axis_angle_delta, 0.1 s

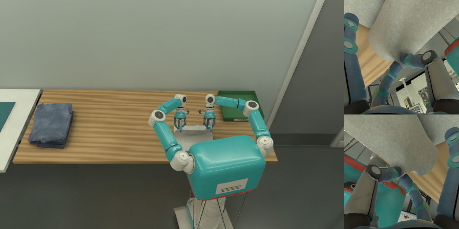R 395 -47 116, -54 10 -84, -21 -98 1, 0, tips 0 -8 121, 75 0 121, 0 4 118, -83 0 119. L 434 165 118, -53 11 -84, -21 -98 0, 0, tips 0 6 119, 75 0 122, 0 -6 118, -76 0 122. Base. Camera -868 611 1643, 68 -20 -71, -24 -97 4

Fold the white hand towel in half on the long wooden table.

right position: 1.0 -0.2 -0.8; rotation: 0.30 0.95 0.00 0.6; thumb: 0.0 2.4 -2.0; index: 0.1 0.0 0.0; middle: 0.0 -3.1 -3.0; ring: -0.2 0.0 -0.2
left position: 1.0 -0.1 -0.8; rotation: 0.30 0.95 0.00 0.6; thumb: 0.0 -2.1 -1.8; index: 0.0 0.0 0.0; middle: 0.0 3.0 -3.0; ring: 0.0 0.0 0.0
base: 0.0 0.0 0.0
